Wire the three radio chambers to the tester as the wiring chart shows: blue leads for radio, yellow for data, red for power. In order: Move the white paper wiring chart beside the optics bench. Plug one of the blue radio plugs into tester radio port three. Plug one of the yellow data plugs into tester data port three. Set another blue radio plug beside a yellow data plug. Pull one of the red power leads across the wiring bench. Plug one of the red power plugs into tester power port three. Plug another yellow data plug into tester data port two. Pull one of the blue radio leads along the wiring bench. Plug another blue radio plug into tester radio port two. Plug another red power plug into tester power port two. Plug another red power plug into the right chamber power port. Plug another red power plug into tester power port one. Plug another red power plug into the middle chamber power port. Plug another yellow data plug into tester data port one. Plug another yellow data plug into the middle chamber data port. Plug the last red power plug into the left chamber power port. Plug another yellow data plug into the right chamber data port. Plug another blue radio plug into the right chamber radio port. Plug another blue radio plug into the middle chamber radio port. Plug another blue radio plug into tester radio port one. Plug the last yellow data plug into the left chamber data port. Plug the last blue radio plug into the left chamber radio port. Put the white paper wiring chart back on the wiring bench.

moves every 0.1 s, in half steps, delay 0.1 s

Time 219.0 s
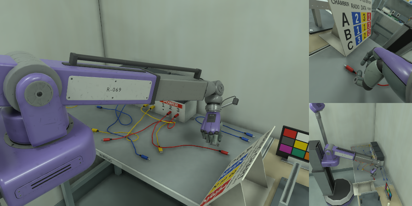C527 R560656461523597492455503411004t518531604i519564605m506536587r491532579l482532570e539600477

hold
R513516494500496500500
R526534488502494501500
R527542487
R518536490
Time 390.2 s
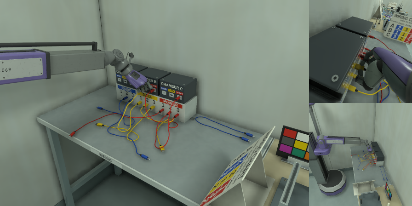C527 R483634551519590540579510440000t516535604i520560603m507532570r492529564l483530557e435583525

hold
R501500506t503513493i502487493
R499500502t501505498i500495498l500501500
R497498501t500499500i501500500r500500501l500500501
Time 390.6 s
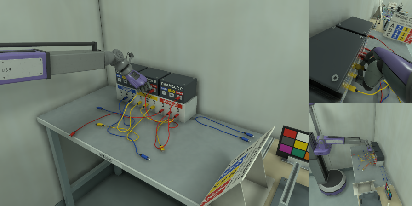C527 R483634551519590540579510440000t516535604i519560604m507532570r492529564l483531557e435583525

R497496501i501500500r500500501l500499500
R497494498t500499500i501500500r500500499l501500500
R496488495t500499500r500500499
R491474487t500497501i500501499
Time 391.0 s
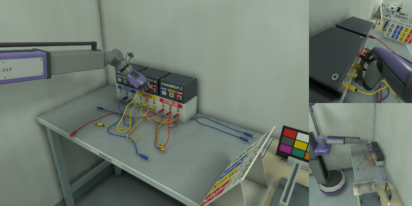C527 R482633550519590540580510440000t516533605i519563605m507532570r493529564l483530557e434582525

R487460483500498500500t500498499i500500499
R483460478500488500500i500501500m500500503r500500502l500500502
R483468478497472501500t501500499i499501500m500502508r499500503l500499505
R477476473497452501500i499501501m499502511r499501510l500501509
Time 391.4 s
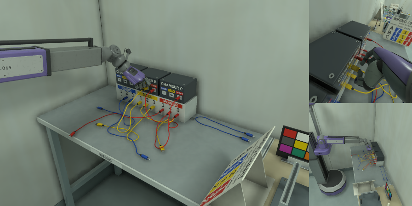C527 R479627547515590540584509447002t516531604i519563604m507533574r492529566l482530558e432577519

R467478470497438501500t501500500m499502511r499501508l500501506
R457480463497430501500t501500500m500501503r499502505l500502508
R452486463496428500500m500501503r500501503
R450492464497426498500m500501503r500501503l500501505
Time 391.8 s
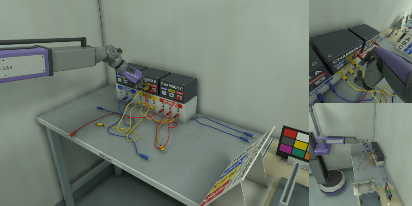C527 R470624541495592540599508493003t517531604i518564605m506535583r492531576l482532568e429573502

R446496466498426499500m500501503r500500502
R443502467498428499500m500501503
R440506467498428499500r500500501
R437510465497426498500
